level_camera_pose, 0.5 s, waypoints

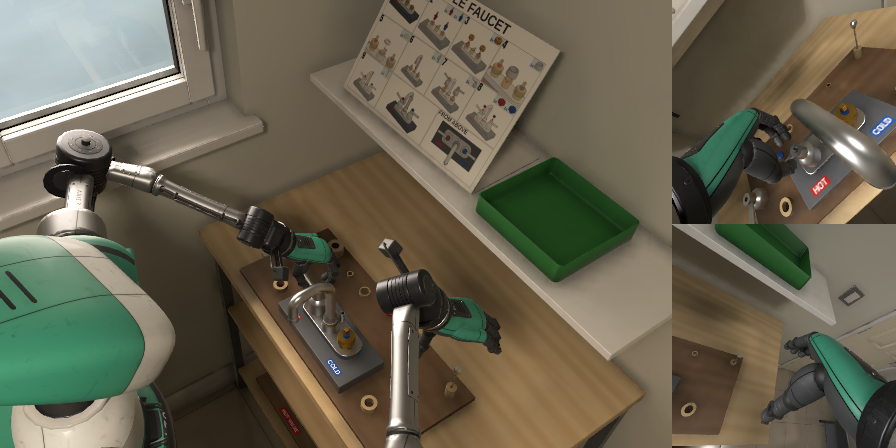R 200 909 597, 0 100 0, 95 0 31, 96, tips 15 -12 123, 21 106 124, 4 106 125, -13 107 122, -28 104 102. L -24 1095 869, 4 100 3, -95 4 -32, 29, tips 14 -25 125, 24 -70 125, 6 -68 125, -10 -42 57, -22 -41 52. Base. Camera 1237, 1 73 69, 100 -2 0
R550727399500600500595500531096t500500500i500500500m500500500r500500500l500500500 L494774467504600503405504468029t500500500i500500500m500500500r500500500l500500500 B500500500

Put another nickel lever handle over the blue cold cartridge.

L487770483501600503443503418037t501504500i500497500m501495500r500502507l500501505
